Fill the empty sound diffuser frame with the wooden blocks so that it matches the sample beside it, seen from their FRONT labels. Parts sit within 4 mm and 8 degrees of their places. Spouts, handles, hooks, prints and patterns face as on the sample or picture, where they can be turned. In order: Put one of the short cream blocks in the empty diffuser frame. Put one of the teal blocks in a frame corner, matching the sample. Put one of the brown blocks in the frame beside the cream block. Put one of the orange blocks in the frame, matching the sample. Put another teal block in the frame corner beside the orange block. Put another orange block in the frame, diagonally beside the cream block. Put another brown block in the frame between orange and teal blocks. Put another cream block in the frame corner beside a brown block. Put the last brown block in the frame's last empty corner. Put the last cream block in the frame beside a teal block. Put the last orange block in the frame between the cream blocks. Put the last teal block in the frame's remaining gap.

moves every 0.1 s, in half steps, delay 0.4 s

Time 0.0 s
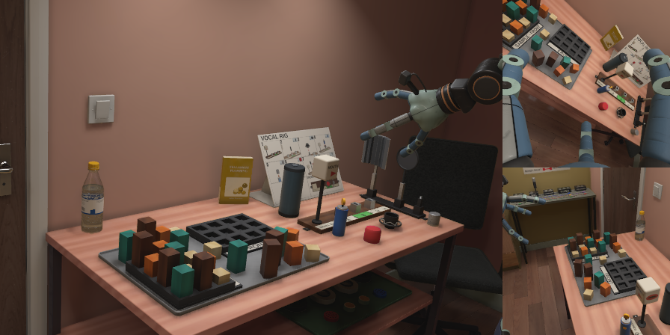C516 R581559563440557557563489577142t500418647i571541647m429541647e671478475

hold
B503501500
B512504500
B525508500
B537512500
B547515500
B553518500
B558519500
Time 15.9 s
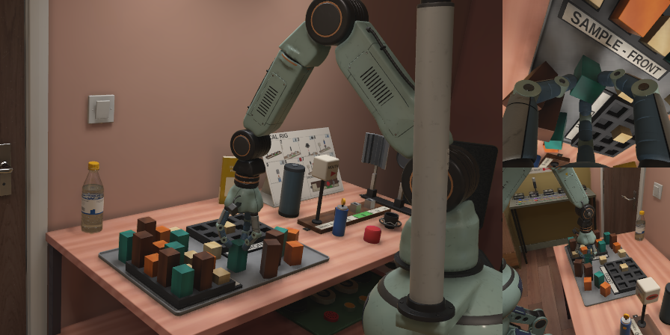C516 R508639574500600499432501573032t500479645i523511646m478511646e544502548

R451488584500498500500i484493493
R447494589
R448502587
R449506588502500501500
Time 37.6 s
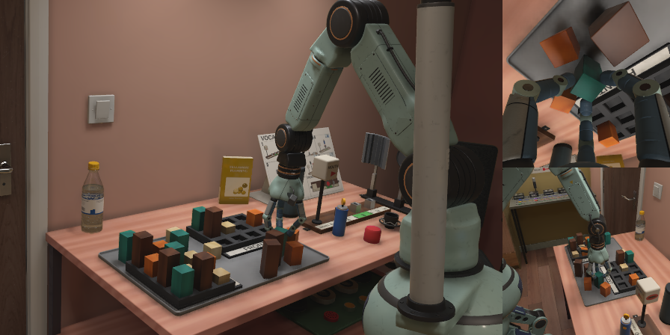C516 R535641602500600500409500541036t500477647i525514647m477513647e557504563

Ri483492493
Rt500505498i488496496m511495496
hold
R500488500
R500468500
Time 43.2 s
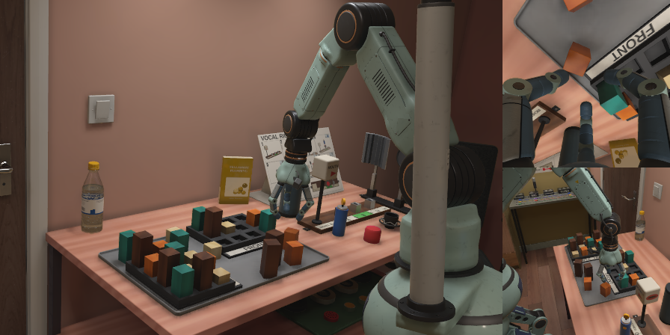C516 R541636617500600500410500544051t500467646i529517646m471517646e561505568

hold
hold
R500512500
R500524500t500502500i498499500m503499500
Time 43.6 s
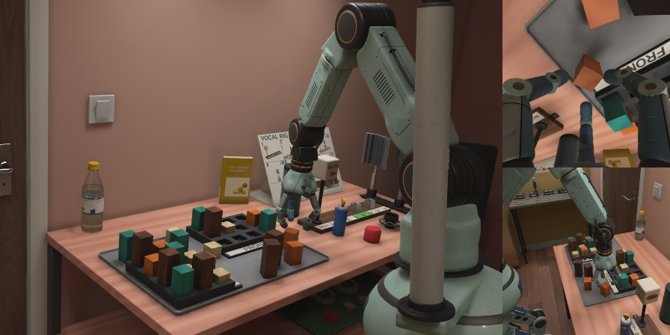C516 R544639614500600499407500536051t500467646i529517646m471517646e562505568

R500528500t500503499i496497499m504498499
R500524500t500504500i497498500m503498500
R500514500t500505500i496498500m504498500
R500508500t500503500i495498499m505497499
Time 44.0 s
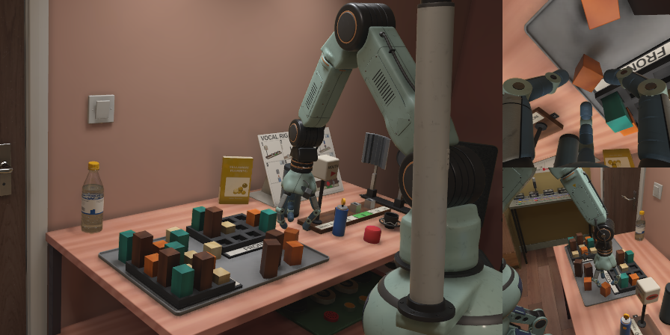C516 R544640614500600500407500536051t500467646i529517646m471517646e561506569

Rt500503501i497499501m503498501
R500502500t500504501i501501501m499501501
hold
Rt500502499i497498499m503499499
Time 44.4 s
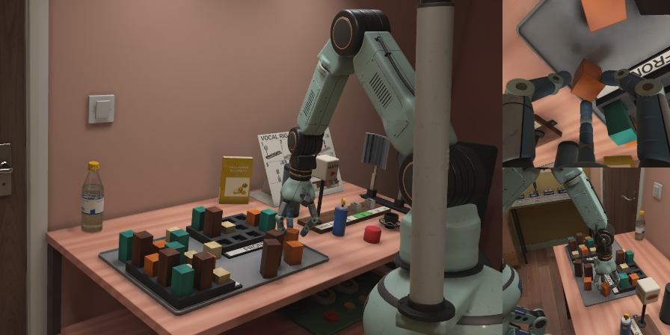C516 R544645614500600500407500536043t500471646i525515646m474515646e560509571

Rt500505497i490494496m510494496
Rt500511495i483490493m517490493
R500496500t500512495i482491492m518490492
R500472500i483492493
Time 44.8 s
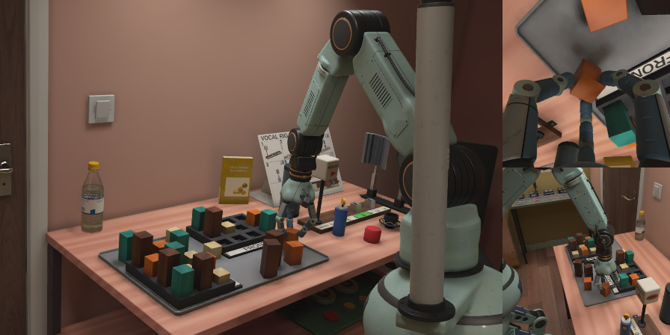C516 R544646614500600500407500536039t500476647i525514647m475514647e560509571

R498448499500502500500m517492493
R492430506500504500500
R479422512500506500500
R460426522500510500500
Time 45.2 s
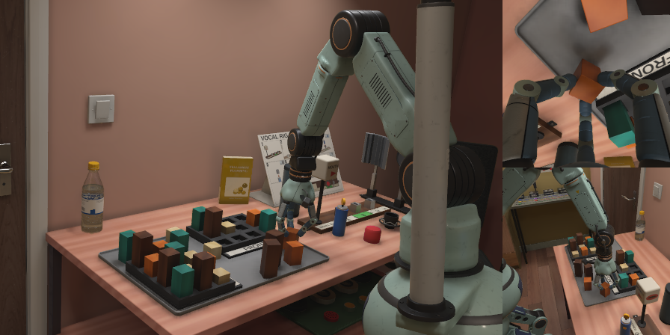C516 R544645614500600500407500536033t500478645i522512646m477512646e560509571

R442436532498516499500
R423454545498522499500
R412476551500526500500
R406500554499526502500
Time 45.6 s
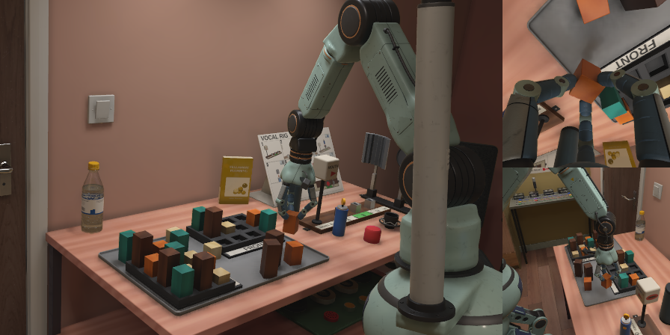C516 R542631615500600500408500539033t500478645i522512646m477512646e563501565

R405516553499526502500
R412534551502524501500
R415548548502524501500
R433554538501520503500
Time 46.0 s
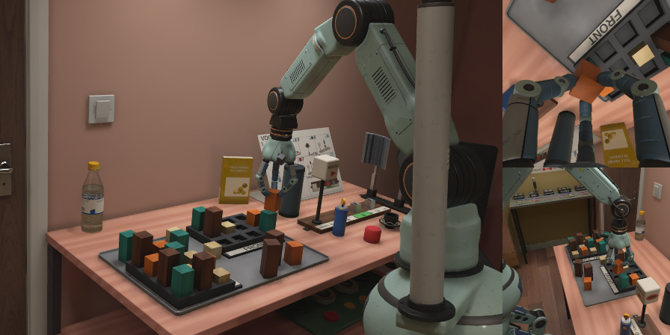C516 R527621624501600499415501552033t500478645i522512646m477512646e558504565

R452554527501514503500
R473544516
R489532507502502501500
R497516501t500510496i483493493m518493493
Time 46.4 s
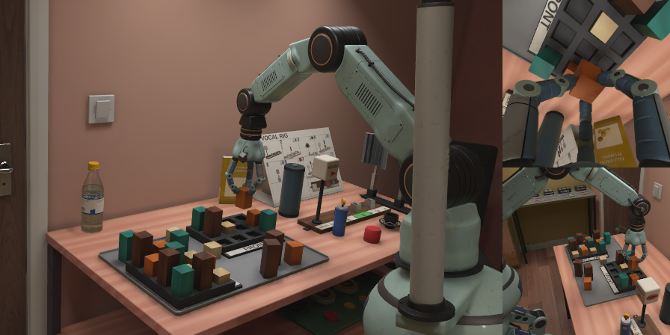C516 R507627636501600499426501568033t500478645i522512646m477512646e548521574

R500504500
R500500500499500502500
hold
hold
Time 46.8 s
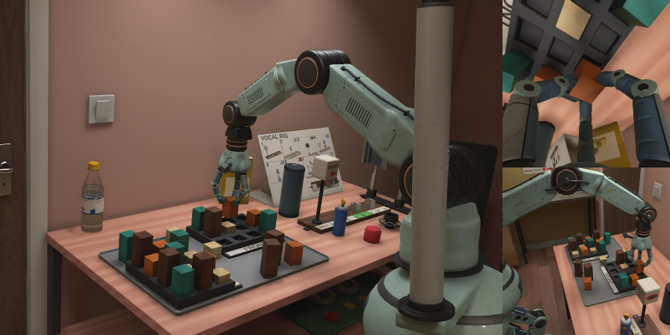C516 R500637640501600500431501572033t500478645i522512646m477512646e544533578

hold
R500504500502502501500
R500510500
R500512500501502503500
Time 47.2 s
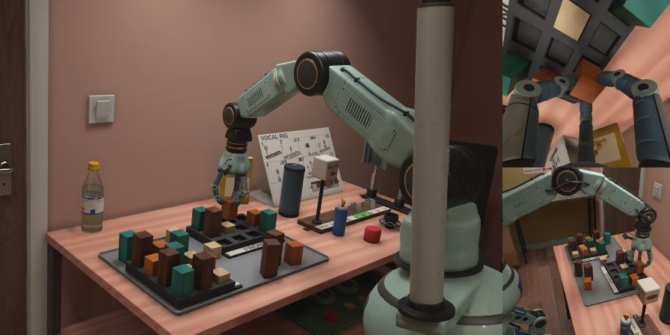C516 R500637640500600499431500573033t500478645i523512646m478513646e544533578

R500510500
R499510502
R500512500
R500512500
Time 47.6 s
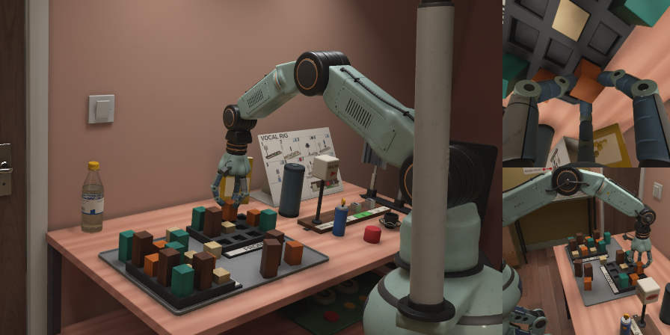C516 R500639640499600500432499573033t500478645i523512646m478513646e544533578

R500512500
R500512500i482493492m518492492
R500510500
R500508500
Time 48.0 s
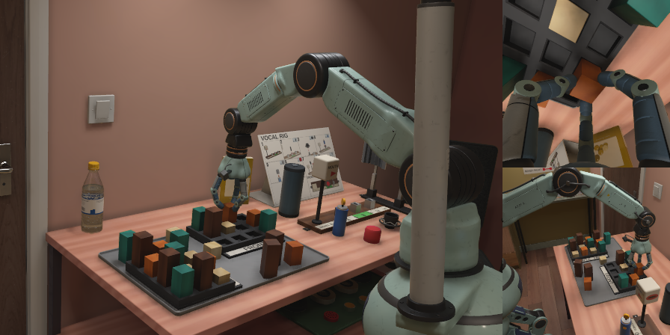C516 R500641640499600500432499574033t500478645i523512646m478513646e544534578

hold
hold
Rt500508497i485495494m515494494
R500498500t500503499i494498498m506498498
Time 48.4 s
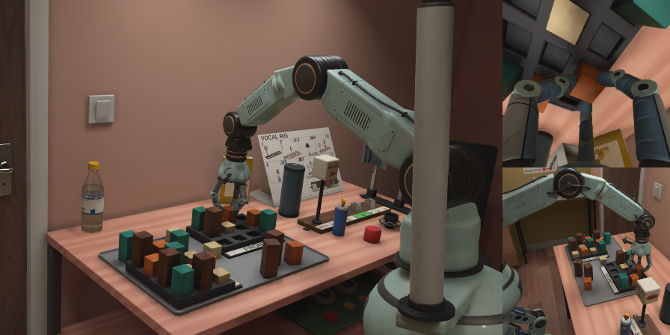C516 R500644640499600500432499574032t500478645i523512646m478512646e543536579

Rt500499500i501500500m499500500
R500494500t500497500i502501500m498501500
R500478500t500495500i504502500m496502500
R501462498t500497500i501501500m499501500
R509458486t500493500i504503500m496503500
R517464470499498497500t500494501
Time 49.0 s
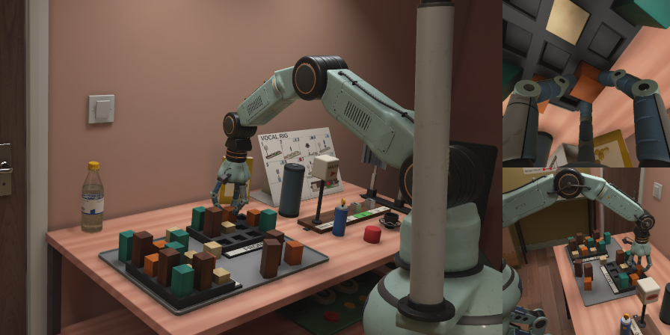C516 R500644640499600500432499573035t500478646i524512646m477513646e543536579

R529470449t500495501
R539476431500496500500t500497501
R545478423500496500500i500501500
R545482423498496499500
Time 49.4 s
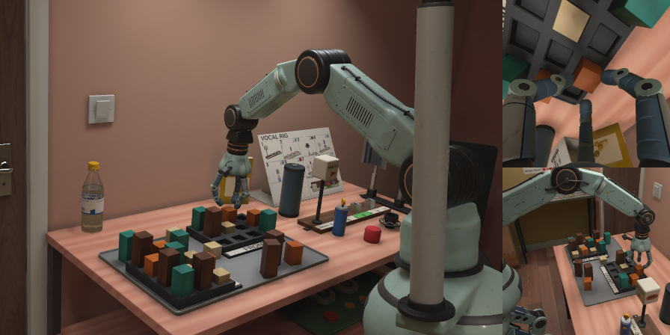C516 R500637639499600501432499573043t500472646i527514646m474515647e544531577

R545484423
R545486423499496497500
R545490421499496497500
R543492422499496497500
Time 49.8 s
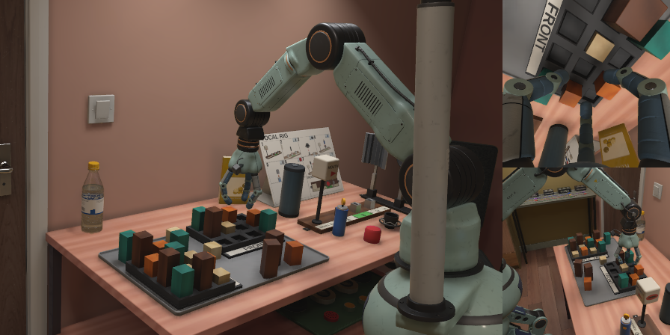C516 R508632625499600501430499572050t500467647i529516646m471517647e548515569

R542494424498496499500
R544496424498496499500
R542500430
R535504438499498497500
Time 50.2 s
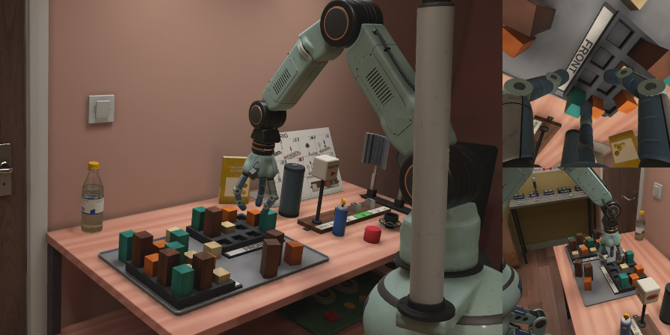C516 R518629607500600501428499570051t500467647i529517646m471517647e554503559

R521510459
R509512482498498499500
R504510495
hold
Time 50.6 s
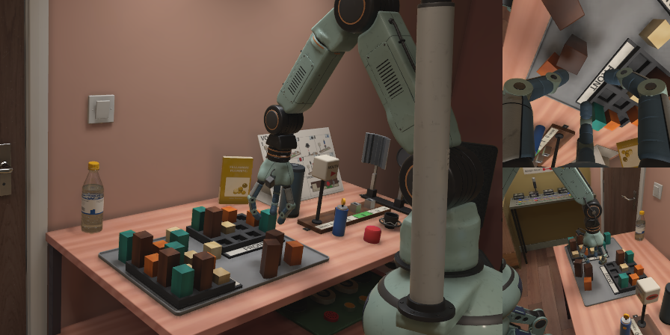C516 R527628591500600500427500568051t500467647i529517646m471517647e558495551

hold
hold
R499512502
R500526500500498500500t500501500
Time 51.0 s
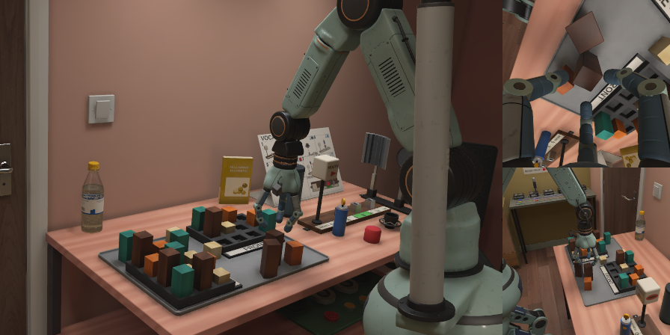C516 R530630585500600500426501567051t500467647i529517646m471517647e559494549

R500528500t500505499i495497499m505497499
R500524500t500505500i496498500m504498500
R500516500t500503500i498499500m502499500
Rt500505499i495497499m506497499
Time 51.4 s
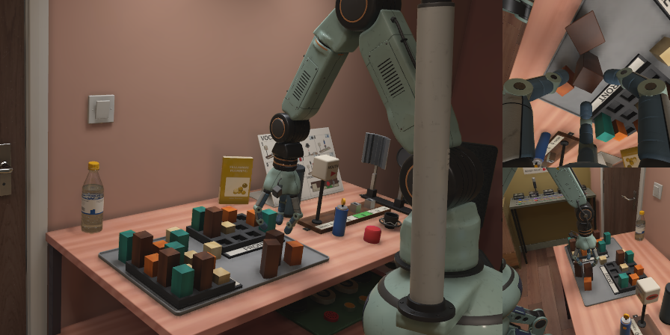C516 R531632585500600500425501567051t500467647i529517646m471517647e558494550

R500502500t500504500i497498500m504498500
R500502500t500504500i497498500
Rt500503501i501501501m499501501
Rt500502499i496498499m505498499
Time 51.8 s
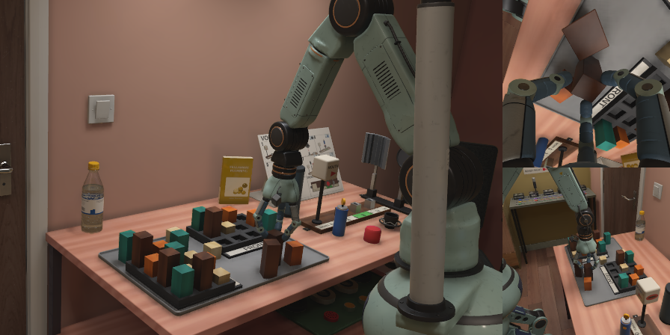C516 R531636585501600499425501566042t500472647i526515646m474515646e556497553

Rt500506497i489495496m511494496
Rt500510495i483491493m517491492
R500498500i484492493
R500486500
R499474502
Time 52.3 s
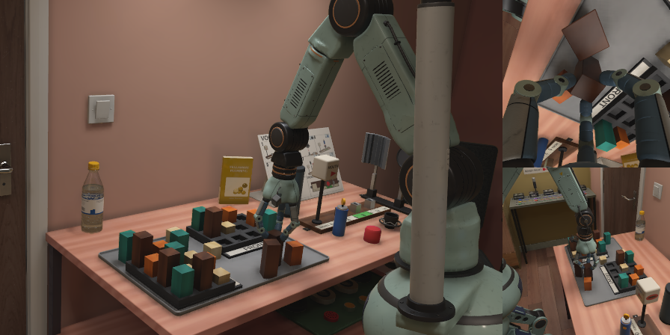C516 R531636585500600500425501566035t500477646i524513646m477513647e556497553

R493468508
R485468518500502500500
R471470532
R458472547500502500500
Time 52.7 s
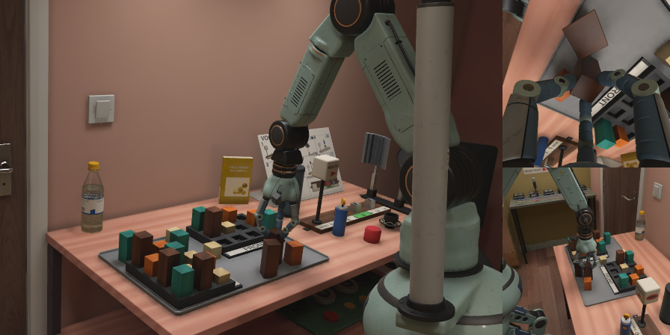C516 R530635585500600500425501566032t500478645i523511646m478512646e556497552

R442474562500504500500
R434478572500504500500
R430480577500504500500
R430482577500504500500
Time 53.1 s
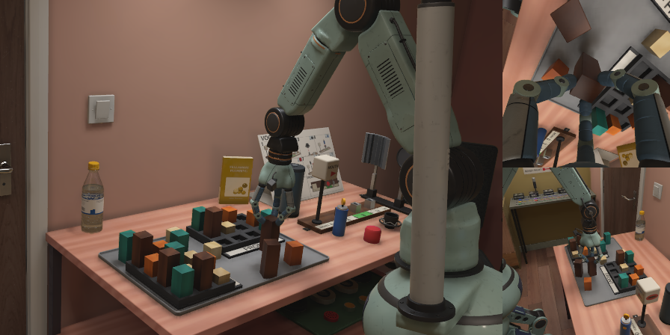C516 R526628591500600500426501567032t500478645i523511646m478512646e558495551

R432486578502504501500
R432490578502504501500
R433496574501504503500
R437504569501504503500
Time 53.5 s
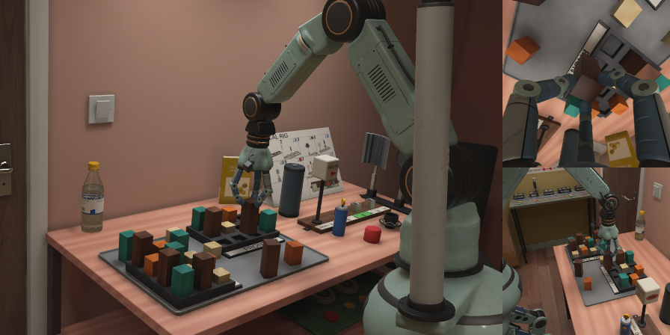C516 R510622609501600499428501570032t500478645i523511646m478512646e551504558

R451516555
R462526540502502501500
R479530522
R492530510
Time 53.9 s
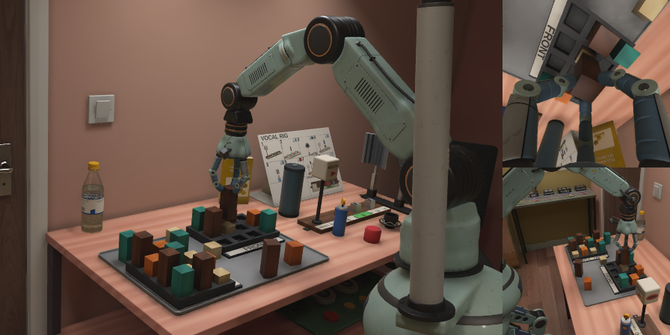C516 R497621623501600499430501572032t500478645i523511646m478512646e546514565

R499518504
Ri484494493m516494494
hold
hold
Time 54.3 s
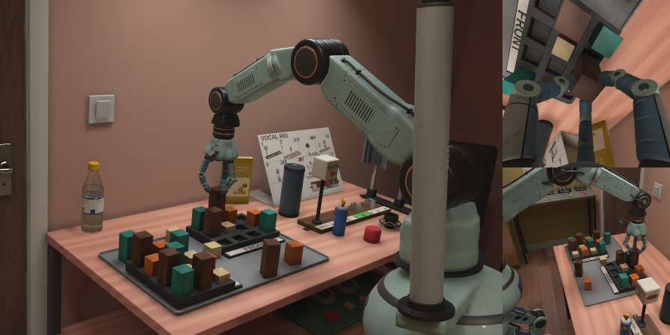C516 R490627630501600499431501572032t500478645i523511646m478512646e541526571

R500502500
R500506500499500502500
R500510500
R500512500499500502500
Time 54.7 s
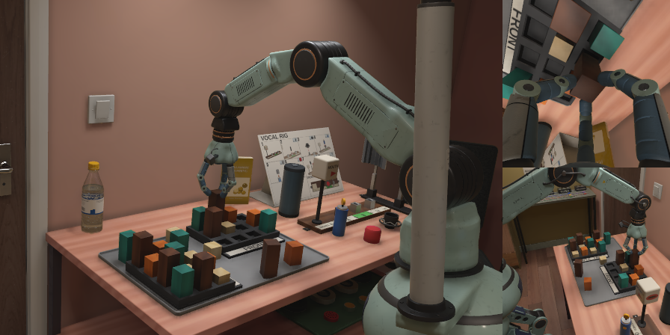C516 R490628631501600500431500572032t500478645i523512646m478512646e540528572

R500512500
R500512500
R500512500
R501512498
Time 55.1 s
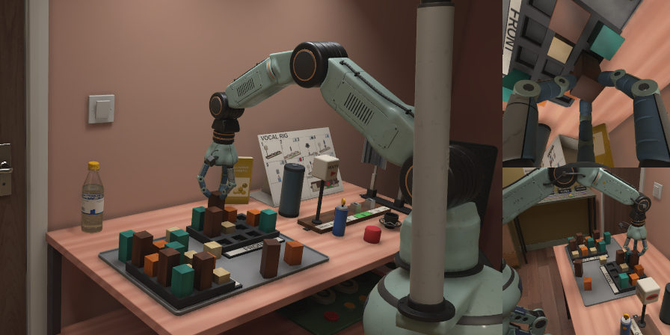C516 R490630631500600500431500572032t500478645i523512646m478512646e540528572

R501510498
R500510500
R500510500
hold
